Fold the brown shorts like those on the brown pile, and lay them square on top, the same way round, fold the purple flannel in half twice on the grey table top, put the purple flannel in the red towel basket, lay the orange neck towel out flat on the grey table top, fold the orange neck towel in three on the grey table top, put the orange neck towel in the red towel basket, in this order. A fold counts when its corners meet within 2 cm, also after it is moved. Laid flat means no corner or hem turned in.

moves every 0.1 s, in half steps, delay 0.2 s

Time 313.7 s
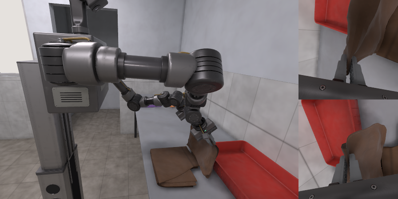C518 R586605402561579509422562488007e538511346 L578605457561579509422561489008e480583489

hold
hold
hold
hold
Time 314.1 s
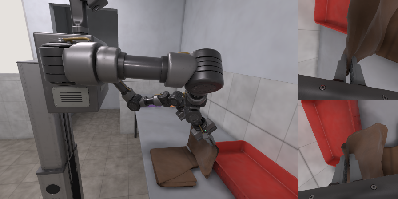C518 R586605402561579509422562488007e538511346 L578605457561579509422561489008e480583489

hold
R494498499 L494498499
R487496498 L487496498
R476494495 L475496497
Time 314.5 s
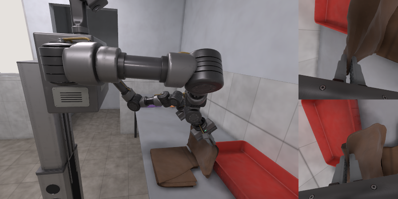C518 R586605402561579509422562488007e538511346 L578605457561579509422561489008e480583489

R464494495 L464494495
R454494493 L454494493
R448494494 L447494492
R445496493e500496498 L445496493
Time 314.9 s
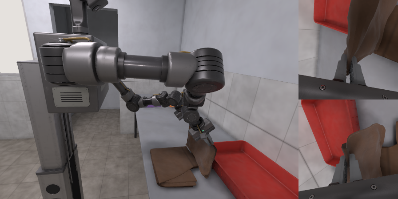C518 R583605401561579509422562488007e538510345 L574605456561579509422562489008e478585490

R443500491e503496504 L444500493
R445502491 L445500493
R445502493 L447502492
R452502493 L451502491
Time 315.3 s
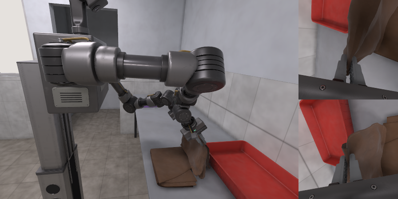C518 R572604400561579509422562488007e538509344 L564604455561579509422562489008e472589492

R456504495 L456504495
R469504496 L466502495
R479502498 L479504498e491496516
R489500498 Le496494513
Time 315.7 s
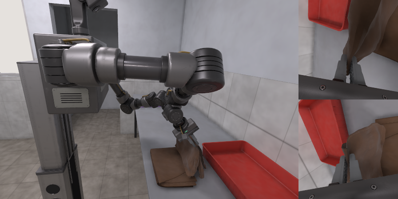C518 R563605398561579509422562488007e538510346 L554605453561579509422562489008e467592495

hold
R500500498
L498498498
hold
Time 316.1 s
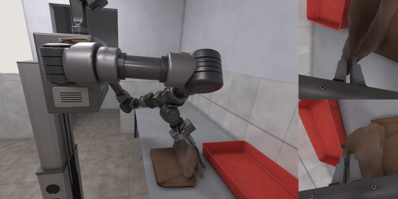C518 R560605398561579509422562488007e538511347 L552605453561579509422562489008e466591497

hold
hold
hold
hold
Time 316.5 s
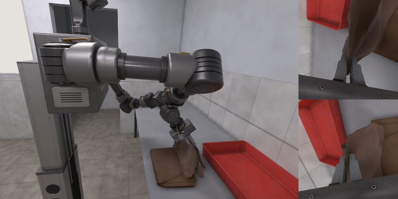C518 R560605398561579509422562488007e538511347 L552605453561579509422561489008e466591497

hold
hold
hold
hold
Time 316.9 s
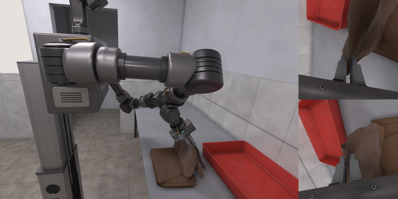C518 R560605398561579509422562488007e538511347 L552605453561579509422561489008e466591497

hold
hold
R502500500 L500500500
R511500502 L511500502
R523498503 L526498505
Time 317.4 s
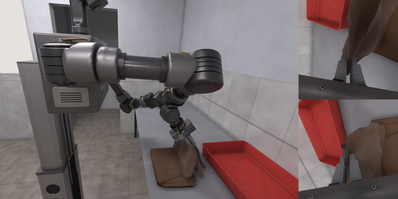C518 R560605398561579509422562488007e538511347 L552605453561579509422561489008e466591497

R544498507e501492494 L546498507
R563500508 L563498508
R571500508 L569500510
R567502509 L567500509
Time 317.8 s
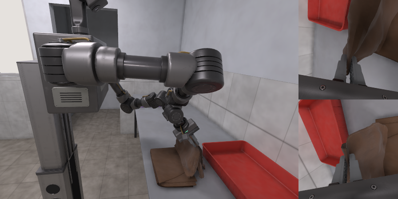C518 R566605399561579509422562488007e538511346 L558605454561579509422561489008e468591495

R555500507 L555500507
R540500506 L540500506
R524500505 L524502505
R511504502 L511504504
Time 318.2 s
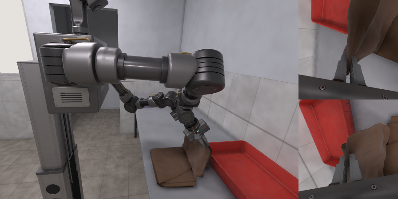C518 R578606400561579509422561488007e538511345 L570606455561579509422561489008e474587490

R492516500 L491516498
R473526495e497516505 L473526495
R458530494e498520502 L458532494
R454526493e498518502 L454526495
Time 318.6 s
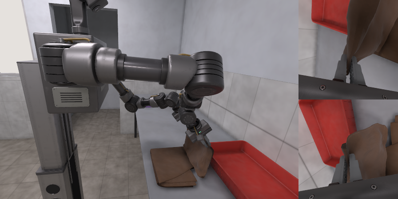C518 R579608401561579509422562488007e538512345 L571608455561579509422561489008e476586490

R449524492e498520500 L450522494
R449520492e498516502 L447522492
R450522494 L449522492
R452526493e495536497 L452524493500500498500
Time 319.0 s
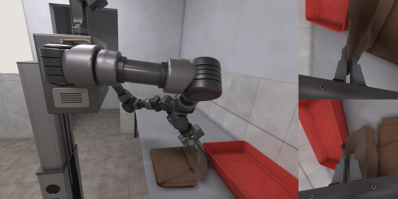C518 R571613399561579509422562488007e538516345 L562613454561579509422562489008e471589495

R454528495500502498500e496550491 L454528495
R456528493501502496500 L458530494502500498500
R458532494 L460532492502500498500
R460534494 L460532494
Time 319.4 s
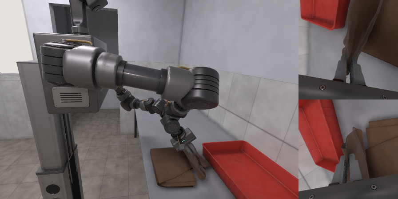C518 R561618398562578509423562489007e537522344 L553618453562578509423563489008e467589502

R464532495500500498500 L462532495500500498500
R469528496 L469530496500500498500
R477522497502500498500 L477522497
R485514497502500498500 L485514499
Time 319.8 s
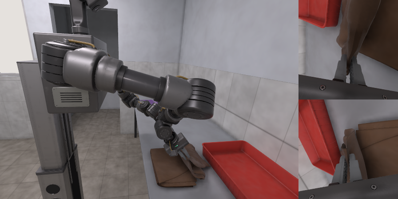C518 R554624397563577509424564489007e536530345 L546624452563577510424564489008e467586510

R493506497 L494506499
hold
R500500500
hold
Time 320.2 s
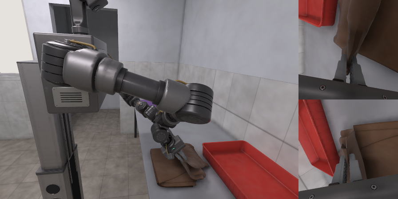C518 R551627397564576510424565489007e535534345 L543627452564577510424564489008e469584513

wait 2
R498502498 L496502499
R494506499500500498500 L493506497502500498500
R485514497 L487514496501500496500
R479520498501500496500 L481520498501500496500
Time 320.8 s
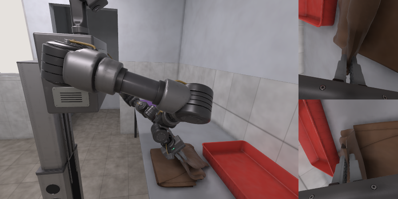C518 R551627397564576510424565489007e535534345 L543627451563577510424564489008e468584513

R474528495501500494500e492528512 L475526497501500496500
R471530496501500494500 L471528496501500494500
R469530496501500494500 L468532494501500494500
R467532497501500494500 L467532497501502494500
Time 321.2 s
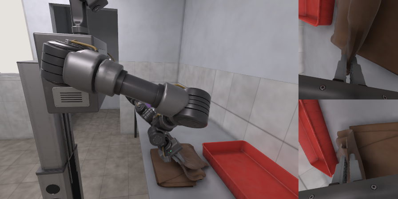C518 R548631396566575510426567489007e534538346 L540631451566575510426566489008e474578516

R466532495501500494500 L466532495501502496500
R468530494501502494500 L466530495501500496500
R466528495502502491500 L464532495501500494500
R466528495502500491500 L464530493500500492500
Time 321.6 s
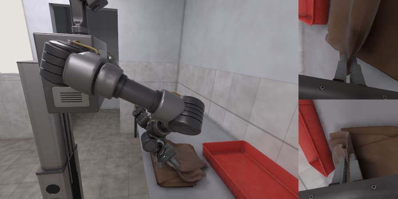C518 R542637395569572510429570489007e531545348 L534637450569572510429570490008e484570515

R466528495502500491500 L464528495502500491500
R466528495502500491500 L462528495503500493500
R464528493500500490500 L462528495503500493500
R464524495500500490500 L464526495502500491500e529486441
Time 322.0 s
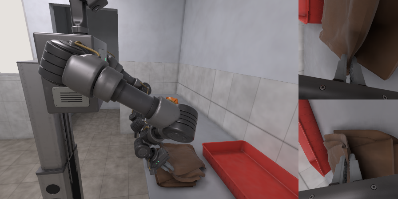C518 R535642394572568511433573490007e527553350 L527642449573568511433574490008e493565507

R464524495500500492500 L466524495502500491500e526484448
R471520496503500493500 L471518496501500494500e515492462
R479514498501500496500 L477514498499500496500e502502479
R485508499 L484508499
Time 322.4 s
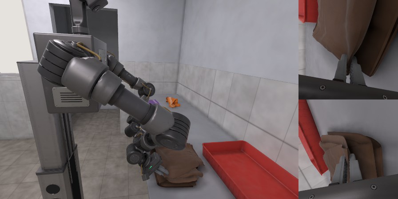C518 R529648393577563511437577491007e523561352 L521648448577563511438578491008e500562494

R492504500500500498500 L492504500
hold
hold
L498500500
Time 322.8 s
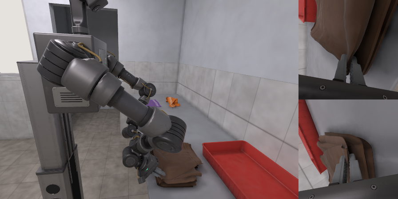C518 R526650393578561511439579491007e521564353 L518650448578561511439579491008e500562491

hold
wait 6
R498500502502500498500 L496502503502500498500
R497502505 L495504505
R493504506501500496500 L493504506501500496500
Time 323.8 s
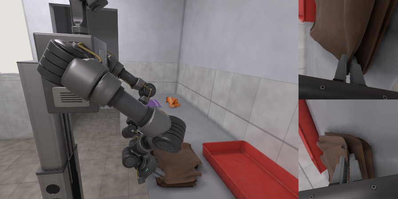C518 R526650393578561512440579491007e520564353 L518650448578561511439579491008e500562491

R493504506499500496500 L493502506501500496500
R495502503499500496500
hold
R500500500
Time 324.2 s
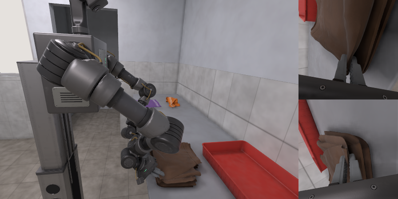C518 R525650394580559512442581491007e519565354 L517650449580559511442581492008e501562489

hold
hold
R502496502500500500506 L502496502500498500505
R506490501500500500519 L507492503500498500518
R509488502 L509488502500500500500
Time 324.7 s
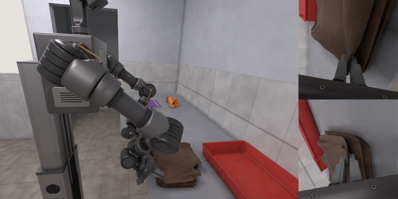C518 R525650394580558512442581491007e519566355 L517650449580559512442581492008e501562489

R509486502500500500529 L509486502500500500524
R509488502 L508488500
R508488500 L508488500
R506492501
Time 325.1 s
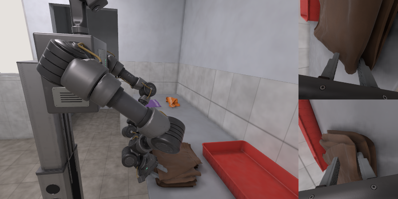C518 R526648394580558512442581491039e520565353 L518648449580559512442581491040e501561491

hold
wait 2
R496500499 L496500501
R487500498 L489500498
R477500497 L477498497
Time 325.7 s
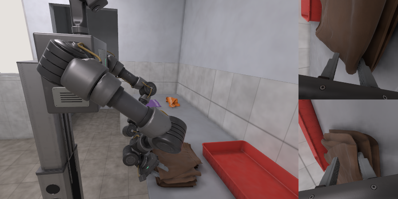C518 R527647394580558512442581491040e521564352 L519647449580559512442581491040e501560492

R468498494 L468496494e493512495
R460494494 L460494494e489516498
R454492495 L456492493e486520501
R454484493 L454484493e485520505
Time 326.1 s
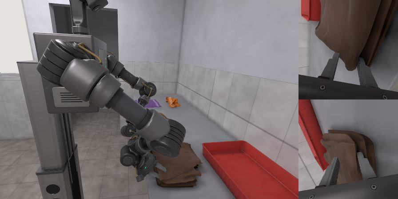C518 R524647394580558512442581491040e519566350 L515647449580559512442581491040e501561491

R456476495 L456476495e482520512
R464468495 L464468495e484518520
R473464497 L473464495e482516524
R483460495 L481460498e483512528
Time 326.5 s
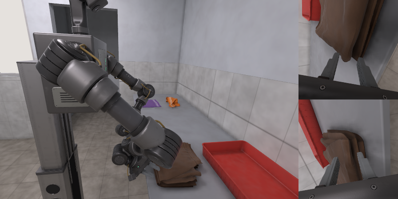C518 R515644392580559512442581491040e514572344 L507644447580559512442581491040e498565492

R487456498 L485458499e482512532
R491456498 L492458500e482510532
R494458499 L496460499e485508527
R498468500 L498468500e493500518
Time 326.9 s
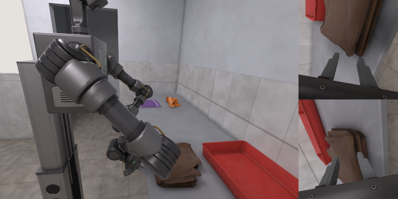C518 R511636392580559512442581491040e512573337 L502636447580559512442581491040e495567497

R500480500 L500478500e498498509
Le500498502
hold
hold
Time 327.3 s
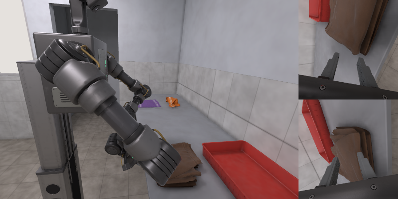C518 R510630392580558512442581491040e511573332 L502630447580559512442581491040e493568502

R498498500
hold
hold
R510494498501500504500 L507492503500500502500
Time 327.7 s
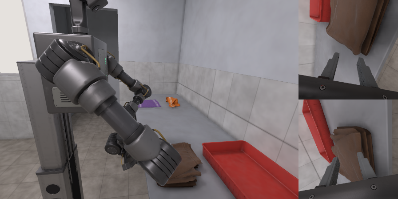C518 R510629392580558512442581491040e511573332 L502630447580559512442581491040e493568502

R522484496500500508505 L518484509499500506505
R543470489499500515500 L538468519498500513500
R558458486496500519507 L552458524498500519510
R562454485496500521500 L557454527496500521500
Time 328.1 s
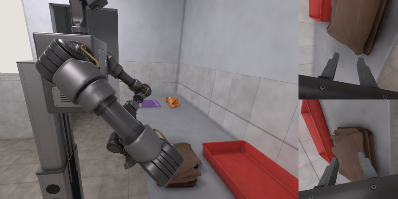C518 R512628391578561512440579491045e512572330 L504628448578561512440579491040e493567504

R558456486498500521500 L552456526496502521500
R553458487500500518505 L549458523496502519505
R551462488499500516500 L547462521497502517500
R547466490499498515500 L543468522497500515500
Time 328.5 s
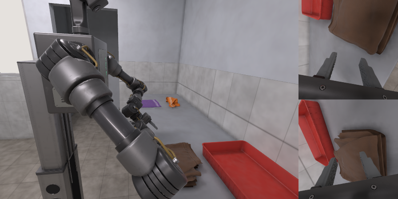C518 R524619388569572510429570490055e509568313 L515619453569572511429570490055e485566521

R549470488499498515500e371596508 L541472522497500515500
R551470488497500515505e368608555 L543474522497500515505
R555476481496500519500e380604604 L550476525498500519500
R561478478497500523507e422578630 L555476530496500521508
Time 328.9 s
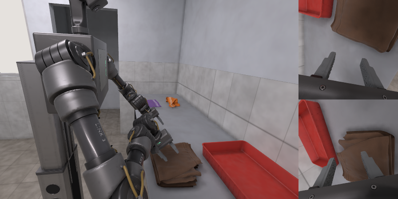C518 R534613386560579510422561488060e488581305 L523613457560580509421561488060e465579525

R567484478507498523500e447558650 L561480528487504519500
R574484481520496518508 L565484528476506511507
R572488481529494514500 L565488530469508506500
R567490480531492514507 L561490530466508505508
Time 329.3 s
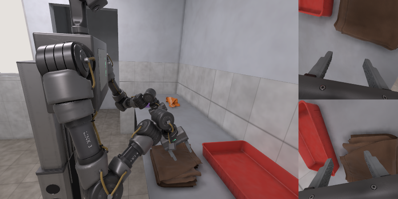C518 R546608382548587512414549488074e469598330 L534608463550587503414549487074e455592507

R564492483531490514500 L559490529466508505500
R564492485531490514500e582458592 L558494525466508505500e569472388
R561494488531492514500e586456554 L555496521468508504500e579462429
R553492489527492513508 L548496517470508504507e576458462
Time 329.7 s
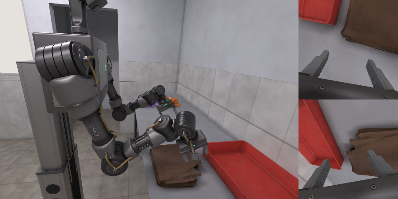C518 R559606378539586533410543493082e472598363 L546605469546586480412543481083e457598475

R537494492520494510500 L533494512476506503500e558466486
R522494496513496505500 L520494508484504501500e540476498
R508498498507498503500
R502498500 L502498502498500500500
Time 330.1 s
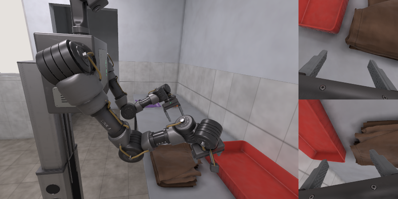C518 R569605375530582549407537495090e487590371 L554605473543582462410537478090e471590465

hold
hold
hold
R500504500 L500504500
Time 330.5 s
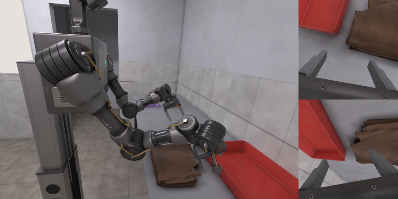C518 R569605375529581551407536495090e489588372 L555605473543581460410536477090e473589466

R500514500e500514502 L500514500e500514500
R500528500e500530502 L500530498e500530500
R500542500e500544500 L500544498e500544500
R500554500e498546502 L500554500e499546496
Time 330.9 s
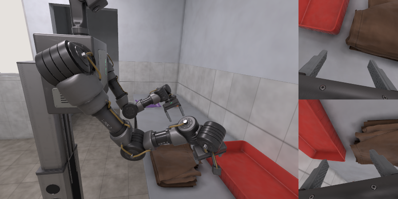C518 R570607375529581550407536495090e489589372 L555606473543581460410537478090e473589465

R500558500e497546505 L500556500e498544492
R500552500e499544504 L500552500e499544494
R500542500e500544500 L500544500e500546500
R500542500e502546500 L500542500e500546502
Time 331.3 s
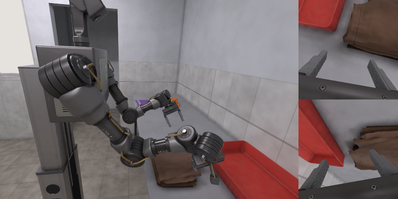C518 R570617375529581550407536495090e489597373 L555617473543581460410536478090e473598464

R500544500e500546498 L500542500e500546502
R500546500e500546500 L500544500e500546500
R498544500e500546500 L500544500e500546500
R498546500e500546500 L498546500e500546500
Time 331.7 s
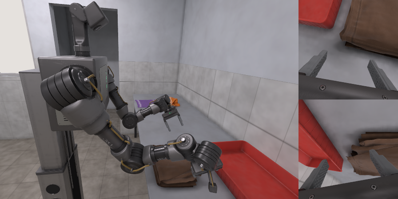C518 R570626375529581550407536495090e489606373 L555625473543581460410536478090e473607464

R498544500e500546500 L498544500e500546500
R500544500e502546500 L500544500e500546500
R500546500e502546500 L500546500e502546500
R500544500e502546498 L500544500e500546502
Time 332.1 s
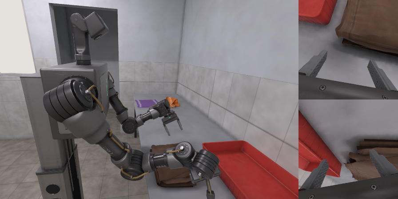C518 R569634375529581550407536495090e489615373 L555634473543581460410536478090e473616464

R500534500e503546495 L500534500e502546510
R500518500e503532495 L500518500e502532510
hold
hold
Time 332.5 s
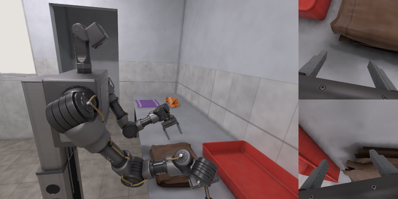C518 R570642375529581550407536495090e489624372 L555642473543581460410536477090e473624465

hold
hold
hold
R500498500 L500500500
R500490500e500490500 L500490500e500490500
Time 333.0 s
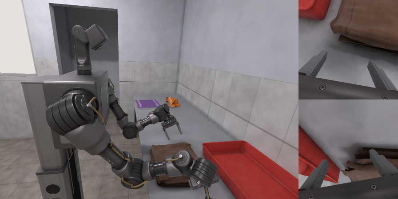C518 R570642375529581550407536495090e489626372 L555642473543581460410537478090e473626466

R500474498e500474500 L500474500e500474500
R500458500e500458500 L500456500e500458502
R498444500e502452498 L498446500e501452504
R498442500e503452495 L498442500e501452506
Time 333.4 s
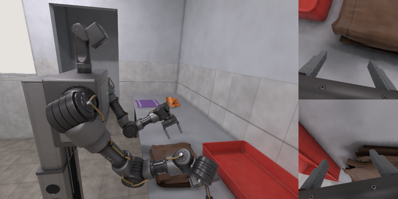C518 R570639375529581550407536495090e489624372 L555639473543581460410536477090e473624466

R500446500e502452498 L500448500e501454504
R500454500e502454500 L500452500e502454500
R500456500e500454502 L500456500e500454498
R500458500e500454502 L500456500e500454498
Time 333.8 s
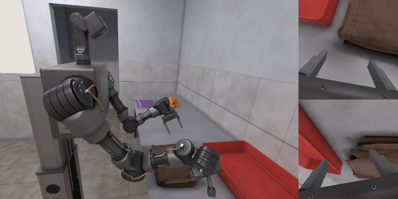C518 R570628375529581550407536495090e490615371 L555628473543581460410536477090e473615467

R500462500e499454504 L500462500e499454494
R500476500e497462505 L500476500e498462490
R498490500
hold
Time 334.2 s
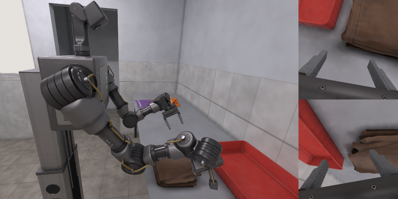C518 R570620375529581550407536495090e490606372 L555620473543581460410536477090e474606466

R500500500 L500500500
L500498500
hold
hold
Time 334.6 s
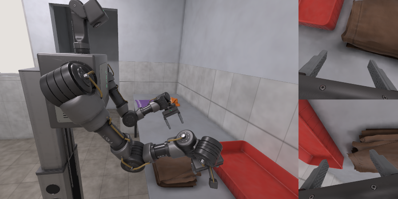C518 R570620375529581550407536495090e489603372 L555620473543581460410536477090e473604465

R504500497
R510502490493502497500
R519502482486504493500
R529502472477506488500
R540500463469508486500
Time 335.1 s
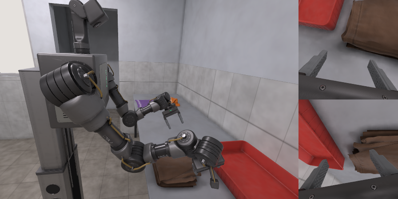C518 R571620374530582548407537495090e490603372 L555620473543581460410536478090e473604466

R552498455462508481500
R561494449456508474500
R569486449452508467500
R572478453449506459500
